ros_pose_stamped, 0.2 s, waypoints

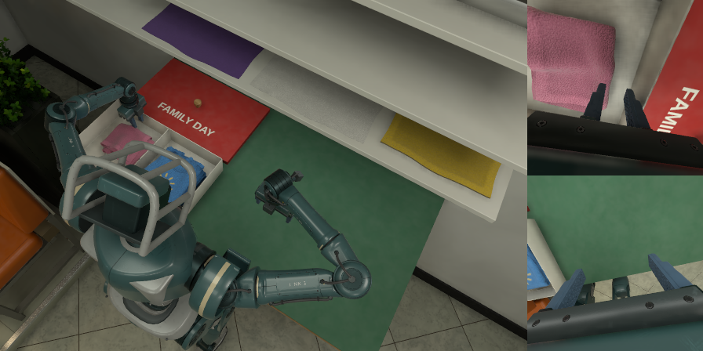R 344 -201 308, 9 3 -100, -4 -100 -3, 100. L 476 521 77, -1 0 -100, 100 0 -1, 30. Base. Camera -135 -390 1420, 44 22 -87, 52 -85 5
right_pose: {position: {x: 0.3439, y: -0.2012, z: 0.3081}, orientation: {x: -0.999, y: 0.020, z: -0.047, w: 0.016}}
right_gripper: {position: 0.0998}
left_pose: {position: {x: 0.4757, y: 0.5207, z: 0.0770}, orientation: {x: -0.708, y: -0.706, z: 0.003, w: 0.001}}
left_gripper: {position: 0.0299}
base: {forward: 0.0000, left: 0.0000, turn_left: 0.000}

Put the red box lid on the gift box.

left_pose: {position: {x: 0.4761, y: 0.5185, z: 0.0970}, orientation: {x: -0.708, y: -0.706, z: -0.006, w: -0.003}}
left_gripper: {position: 0.0329}
base: {forward: -0.0001, left: -0.0003, turn_left: 0.000}
